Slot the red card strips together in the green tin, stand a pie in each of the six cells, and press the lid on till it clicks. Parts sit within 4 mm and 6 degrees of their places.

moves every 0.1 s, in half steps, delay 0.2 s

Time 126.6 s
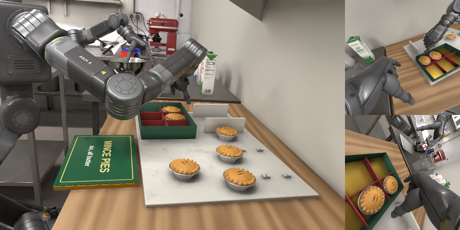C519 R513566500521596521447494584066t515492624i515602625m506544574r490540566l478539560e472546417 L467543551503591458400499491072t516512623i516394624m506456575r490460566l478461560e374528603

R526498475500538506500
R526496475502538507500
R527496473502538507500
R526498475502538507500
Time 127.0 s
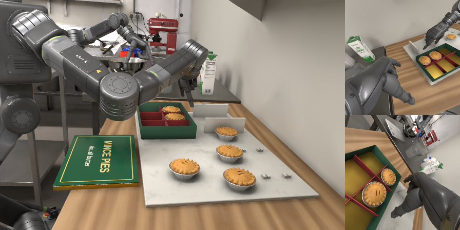C519 R520566493521597514476491597066t515492624i515602625m506544574r490540566l478539560e470545411 L467543551503591458400499491072t516512623i516394624m506456575r490460566l478461560e374528603

R526498475499538507500
R526498475499538507500
R527496473500538506500
R527496473502538507500
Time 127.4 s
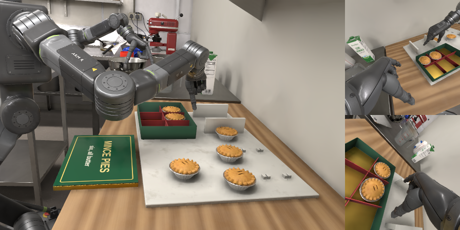C519 R526566488518598509504490599066t515492624i515602625m506544574r490540566l478539560e468543406 L466543551503591458400499491072t516512623i516394624m506456575r490460566l478461560e374528603

R527496473500538508500
R527496473499538507500
R527498473500538506500
R527498473500538506500
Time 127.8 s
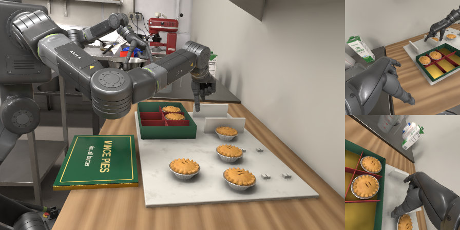C519 R531566483515599506528490595066t515492624i515602625m506544574r490540566l478539560e467541403 L466543551503591458400499491072t516512623i516394624m506456575r490460566l478461560e374528603

R527496473500538508500
R527496473500538508500
R527496473500538506500
R527496473500538506500
